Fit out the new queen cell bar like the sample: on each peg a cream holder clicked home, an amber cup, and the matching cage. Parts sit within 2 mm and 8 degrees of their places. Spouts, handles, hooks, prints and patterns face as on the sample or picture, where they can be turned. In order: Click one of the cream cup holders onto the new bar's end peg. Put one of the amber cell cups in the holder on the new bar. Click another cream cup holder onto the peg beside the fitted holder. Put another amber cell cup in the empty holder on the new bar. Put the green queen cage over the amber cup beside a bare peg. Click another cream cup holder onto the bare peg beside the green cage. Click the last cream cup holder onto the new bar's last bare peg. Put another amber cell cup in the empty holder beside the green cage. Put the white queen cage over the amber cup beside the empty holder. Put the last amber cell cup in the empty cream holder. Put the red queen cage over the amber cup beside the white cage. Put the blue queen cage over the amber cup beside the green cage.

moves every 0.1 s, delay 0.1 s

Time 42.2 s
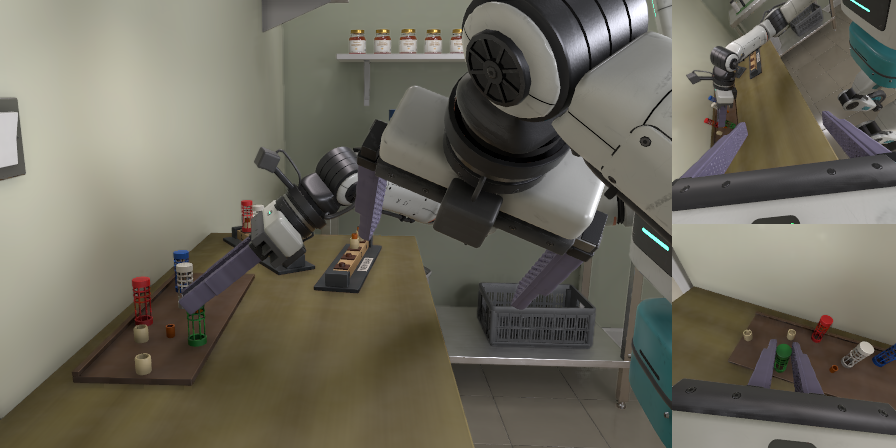C513 R450572438422561489486500599024e556551493 L523538372499562578590536473128e572543287

hold
R501499500
R502491502
R503482507
R510478519500501500500
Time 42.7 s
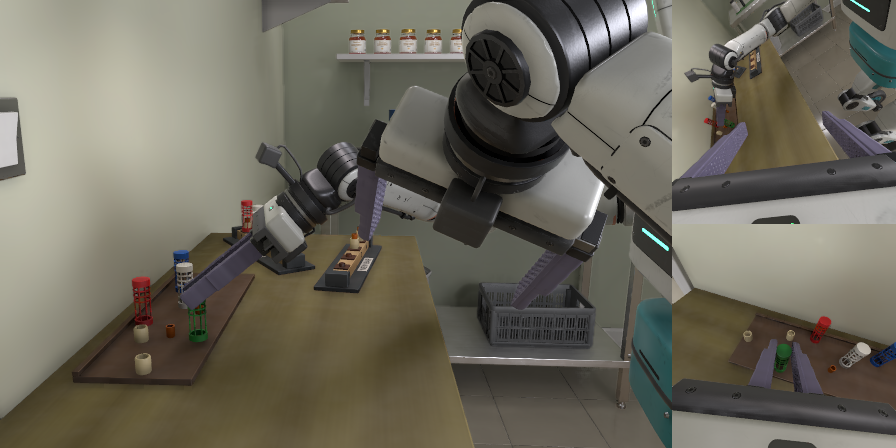C513 R450569438422561489486500599024e556551493 L523538372499562578590536473128e572543287

R518480532500503500500
R523484541499506500500
R524490546500508499500
R525494548500508499500
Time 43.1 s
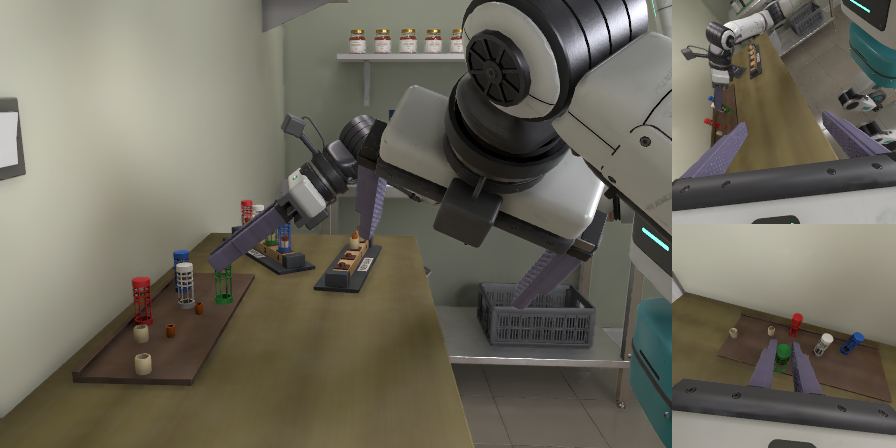C513 R458561453421561494493500600024e560549504 L523538372499562578590536473128e572543287

R526494548500508499500
R526495548500507499500
R526495548500507500500
R526496548500507500500
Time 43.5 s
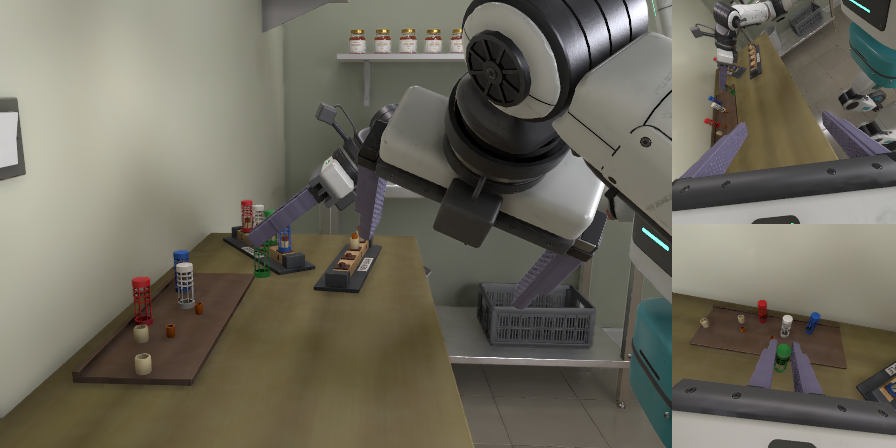C513 R471558476421561503505501600024e571550523 L523538372499562578590536473128e572543287

R526495548500507499500
R526495547500507499500
R526495547500507499500
R526495548500507499500
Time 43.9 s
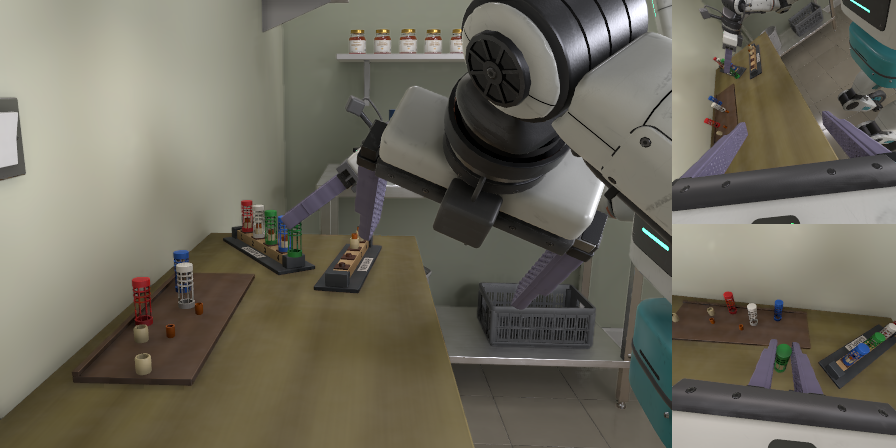C513 R481556494422561510514501599024e580550532 L523538372499562578590536473128e572543287

R526494547500507500500e534494524
R526494547501507500500
R525494547501507500500
R526495547500508499500
